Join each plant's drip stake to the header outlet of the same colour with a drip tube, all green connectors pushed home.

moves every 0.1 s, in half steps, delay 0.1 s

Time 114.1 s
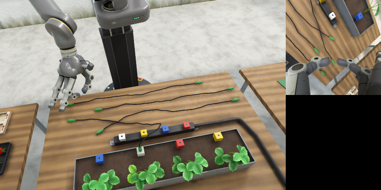C551 R422651374502595468456472415018t500478658i530625657m500520660r470624657e370551474

R441542493518478524500e506520464
R443542491518478524500
R445548492517478523500
R451552492517476523500
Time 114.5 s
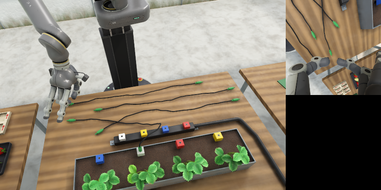C551 R408661373490598481477479405018t500478658i530625657m500520660r470624657e371555466

R459558493518476524500
R468566493518478524500e517538446
R480576496514482520500e514548451
R489580499509486516500e512550458
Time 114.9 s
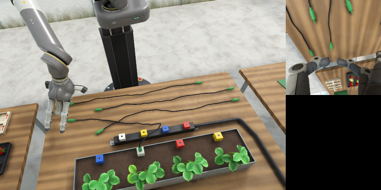C551 R399674371476597492497491400018t500478658i530625657m500520660r470624657e374562455

R494570500503492510500
R502552499
R503528500
hold
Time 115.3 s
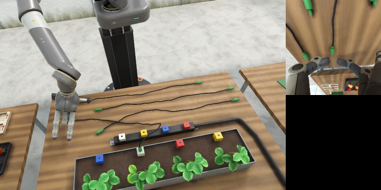C551 R397689371469595494504495400018t500478658i530625657m500520660r470624657e376572448

hold
hold
R504516499
R507532499
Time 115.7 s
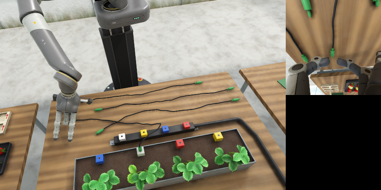C551 R397690371469595494504495400018t500478658i530625657m500520660r470624657e376572448

R507538499500498497500e499530493
R504534499e496528498
R501524502500500500500e499524496
R501516502e499514498
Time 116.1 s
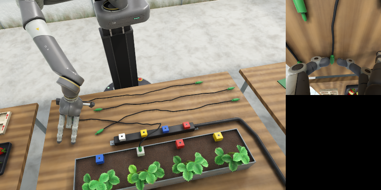C551 R398698371470595494505495400018t500478658i530625657m500520660r470624657e376578446

R500508500e498504501
hold
Rt500499501
R500504500t500503501m500496500
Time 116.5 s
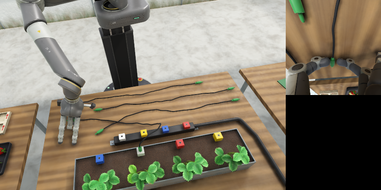C551 R398699371470595494505495400018t500479657i530625657m500520660r470624657e376579446

Rt500504501m500495500
Rm500495500
Rt500503501m500495500
Rt500500501m500495500
